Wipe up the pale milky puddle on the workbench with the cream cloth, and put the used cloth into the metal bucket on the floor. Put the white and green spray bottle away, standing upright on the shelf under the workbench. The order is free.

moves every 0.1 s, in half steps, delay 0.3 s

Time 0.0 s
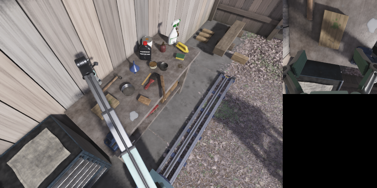C557 R399715424505600506591498459096e408668401

hold
R492504488502496501500
R475510470506492502500
R455520444510486503500
R437526422515480504500
R427532409519476505500
R423532401521474506500
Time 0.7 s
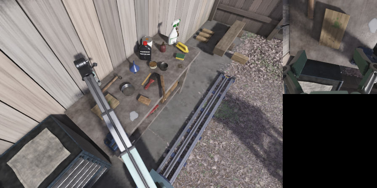C557 R397716422504600508593500462096e407669399

R421534400521472506500
R421534400521472506500
R420534401521472506500
R420532401521472509500
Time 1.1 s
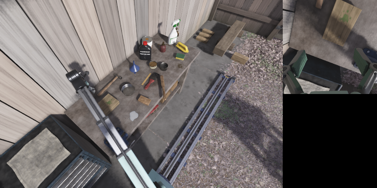C557 R384721406499598520597506476096e400675379

R420532401521472509500
R420532401522470507500
R420534401522470507500
R421532400522470507500
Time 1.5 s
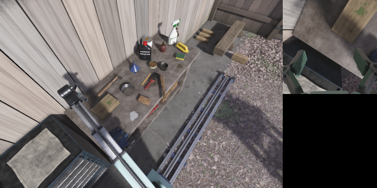C557 R370727388491595531599512494096e392682357

R423532401522470507500
R421532400522470507500
R420534401522470507500
R420534401522470507500
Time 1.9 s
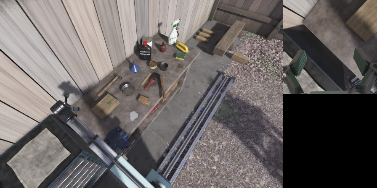C557 R357733371480589541598515513096e386690336

R420534401522470507500
R420532398522470507500
R420530398521470509500
R420532398521470509500
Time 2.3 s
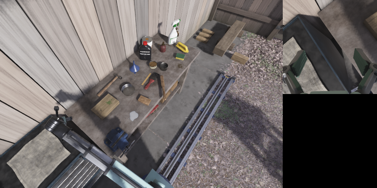C557 R343739354469582548593516533096e381699316

R421532400521470506500
R421532400521470506500
R421532400521470506500
R420532398521470509500
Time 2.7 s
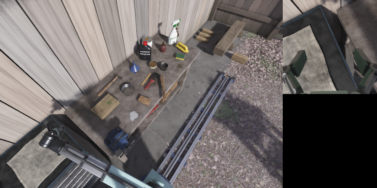C557 R328745336456573552585514551096e376708298

R420534398521472509500
R420532398519472508500
R421534400521472506500
R420532398521472506500
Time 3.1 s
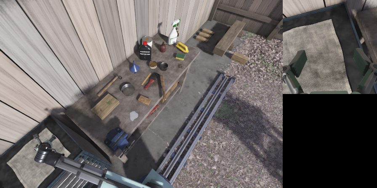C557 R314750318444565552574510567096e370718283

R430530409516476505500
R445522428512482504500
R466514456508488503500
R482506478
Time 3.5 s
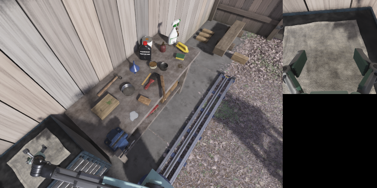C557 R301756301434556550561503579096e363727269

hold
hold
hold
R498524506
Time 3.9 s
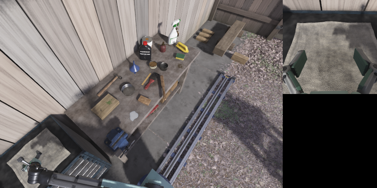C557 R295758293429553548556500583096e359732262

R494548511
R489574517
R487584520
R488578518
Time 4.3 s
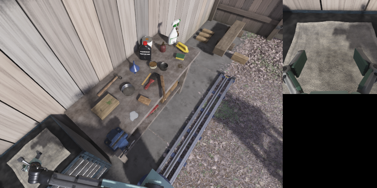C557 R294760293429553547556500583096e359732262

R489564514500498500500
R493544509
R495528506
R498516503
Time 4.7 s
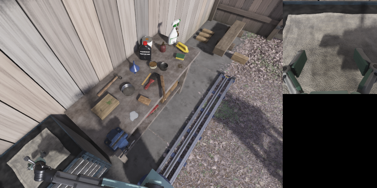C557 R292772296429552547556500583096e357744265

hold
hold
hold
hold
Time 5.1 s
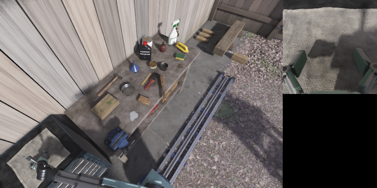C557 R291779298429552547555500583096e356749266

R500504500501502498500
R500510500
R500514500
R500514500
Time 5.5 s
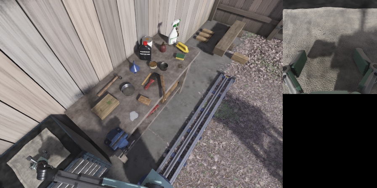C557 R291779298429553547555500583096e356749266

R500514500
R500514500
R500514500
R500516500
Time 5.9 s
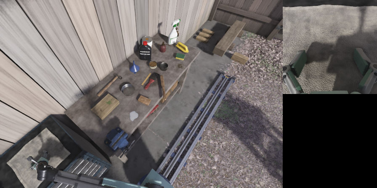C557 R291781298430553548556499583096e356751266

R500500500
hold
hold
hold
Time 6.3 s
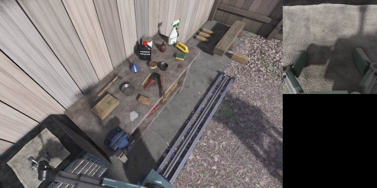C557 R291782298429552548556500583096e356752266

hold
hold
R500502500500500500493
R500504500
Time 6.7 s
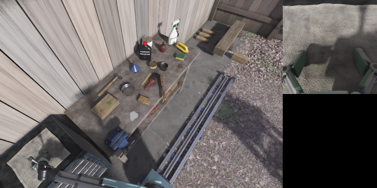C557 R291782298430553548556500583096e356752266

R500504500500500500490
R500504500500500500490
R499508502500500500490
R499506502500500500490
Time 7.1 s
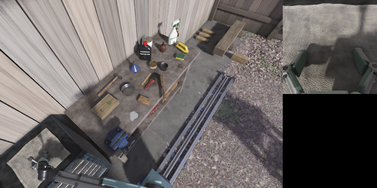C557 R291782297429552548556500583089e356752266

R498508503498500499490
R496506502498500499490
R496508502498500499490
R496508502498500499490
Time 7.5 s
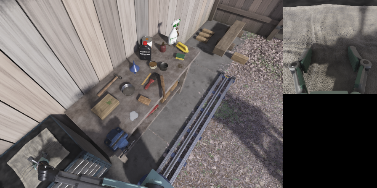C557 R292781297429552548556500583073e356752265

R498508503498500499490
R498508503498500499490
R499510502498500499490
R497510500
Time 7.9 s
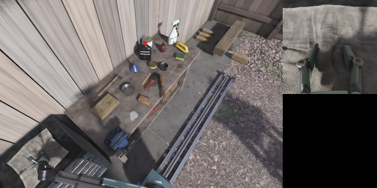C557 R292780297429552547555500583054e356751266

R497510500500500497497
hold
R497510500498500499490
R499508502
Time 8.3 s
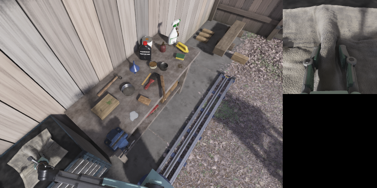C557 R292780298429551547555500583038e357751266

R499508502498500499497
hold
R499508502500502497490
R499508502500502497490
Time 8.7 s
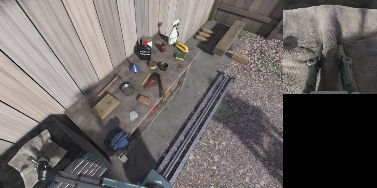C557 R292780297428551547555500583025e357751266

R497508500498500499497
R497508500498500499500
hold
R499508502
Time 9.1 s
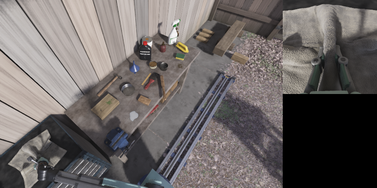C557 R292780297429552548556500583015e356751265

R499508502498500499494
R499508502498500499494
hold
hold
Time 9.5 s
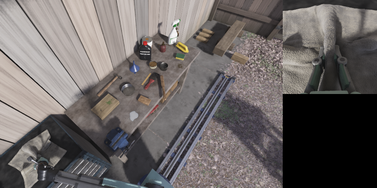C557 R291780297429552548556500583009e356751266

hold
hold
hold
R499506502
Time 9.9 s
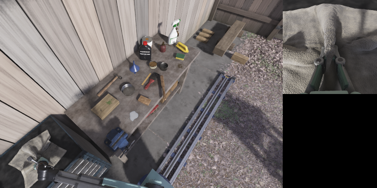C557 R291780297429552547555500583006e356751266

hold
R499508502
hold
hold
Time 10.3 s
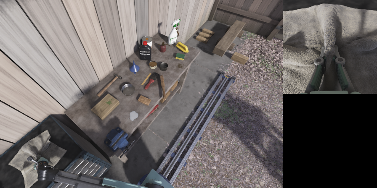C557 R291780297429552547555500583006e356751266

hold
R499506502
hold
R499508502
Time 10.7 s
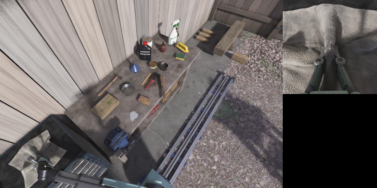C557 R291780297429552547555500583006e356751266

hold
hold
hold
hold
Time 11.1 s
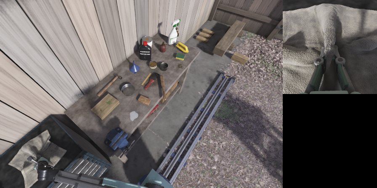C557 R291780298429552547555500583006e356751266

hold
R499506502
hold
R499508502
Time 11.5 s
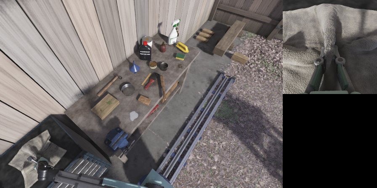C557 R291780298429552547555500583006e356751266

hold
hold
hold
hold
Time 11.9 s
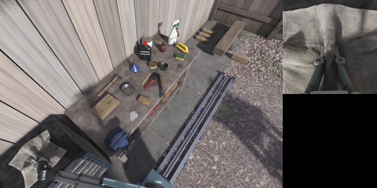C557 R291780298429552547555500583006e356751266

hold
R499506502
hold
R499508502
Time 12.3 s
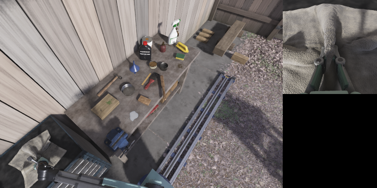C557 R291780298429552547555500583006e356751266

hold
hold
hold
hold
